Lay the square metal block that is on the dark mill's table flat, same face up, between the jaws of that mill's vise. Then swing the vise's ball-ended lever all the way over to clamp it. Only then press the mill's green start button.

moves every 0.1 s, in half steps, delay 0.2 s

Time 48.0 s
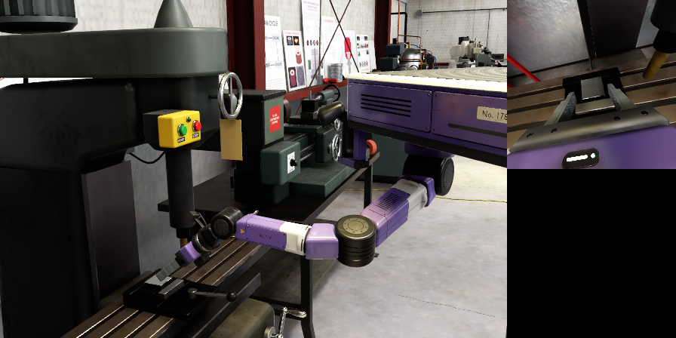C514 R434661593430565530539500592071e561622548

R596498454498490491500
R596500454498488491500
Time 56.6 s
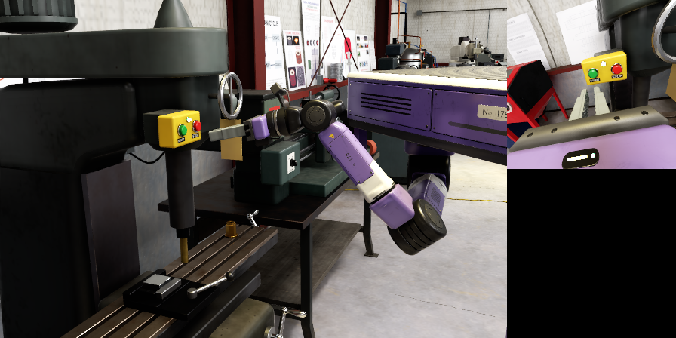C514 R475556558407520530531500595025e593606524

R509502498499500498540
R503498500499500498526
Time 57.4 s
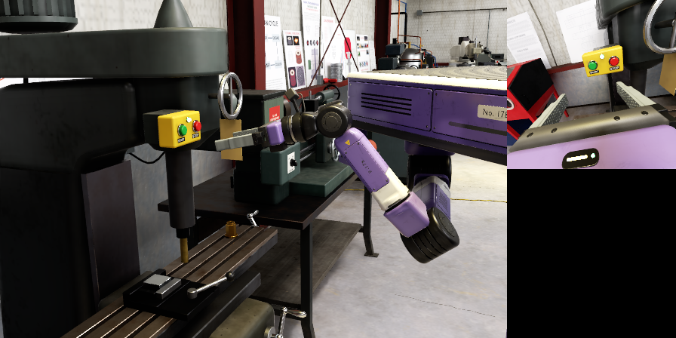C514 R481558555407520530531500595110e598610522

hold
hold
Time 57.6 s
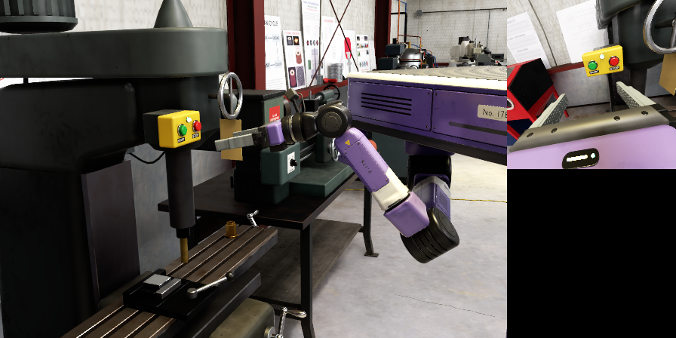C514 R481558555407521530531500595110e598610522

hold
hold
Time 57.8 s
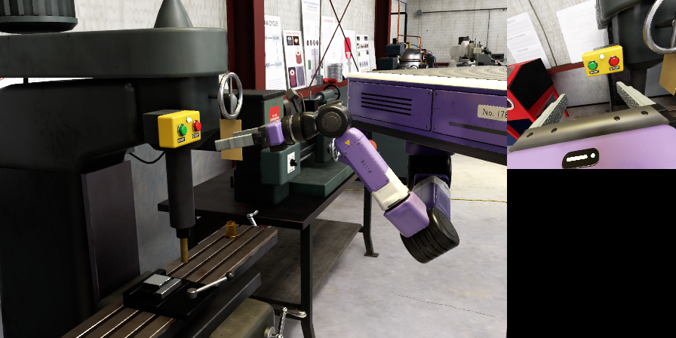C514 R481558555407521530531500595110e598610522

hold
hold
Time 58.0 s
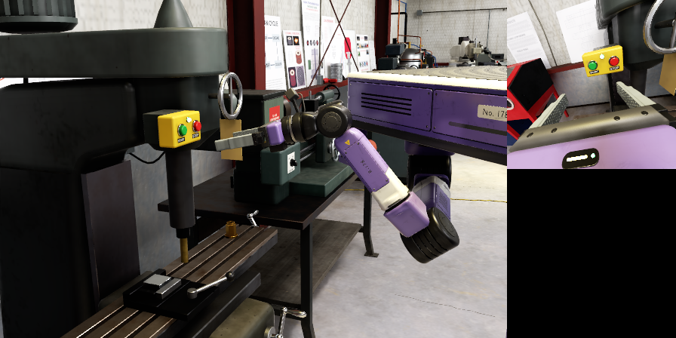C514 R481558555407521530531500595110e598610522

hold
hold
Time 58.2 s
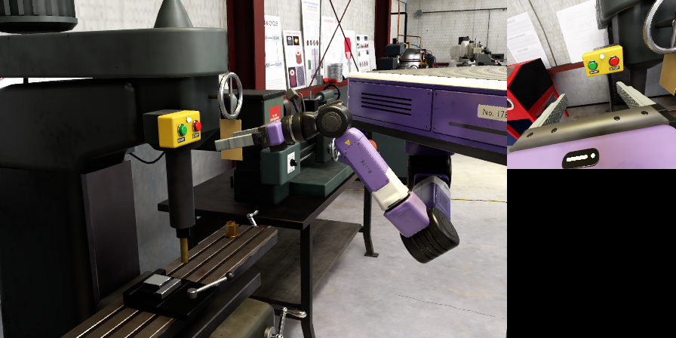C514 R481558555407521530531500595110e598610522

hold
hold
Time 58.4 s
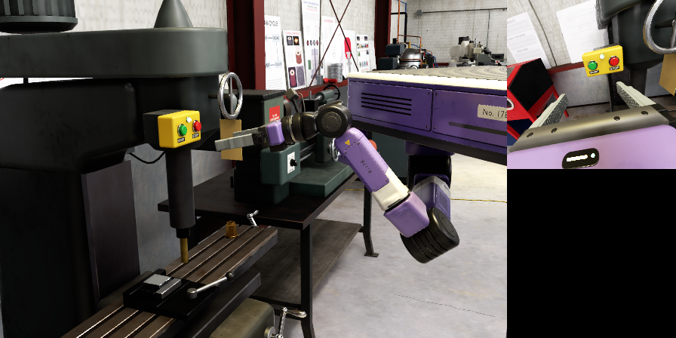C514 R481558555407520530531500595110e598610522

hold
hold
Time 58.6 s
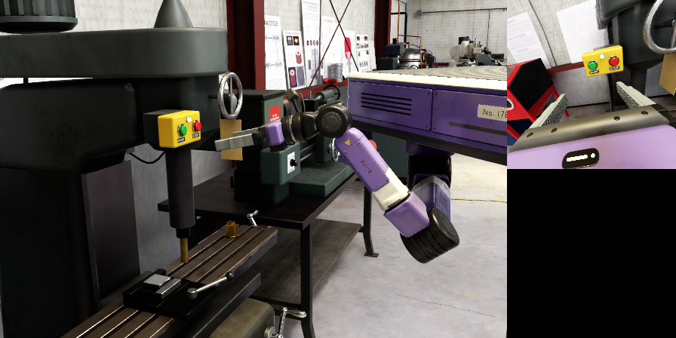C514 R481558555407520530531500595110e598610522

hold
hold
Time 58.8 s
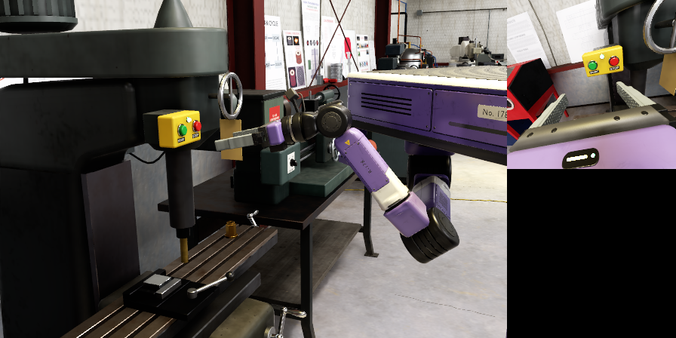C514 R481558555407520530531500595110e598610522

hold
hold
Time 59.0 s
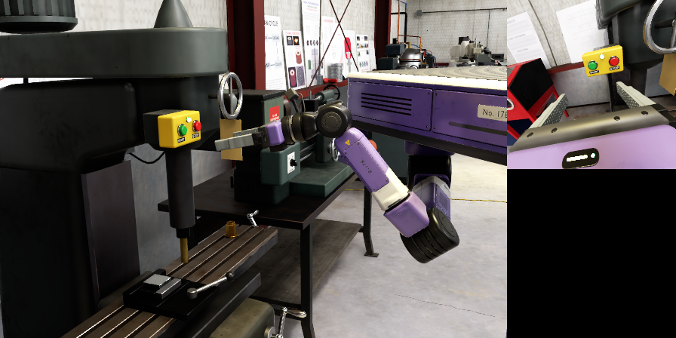C514 R481558555407520530531500595110e598610522

done
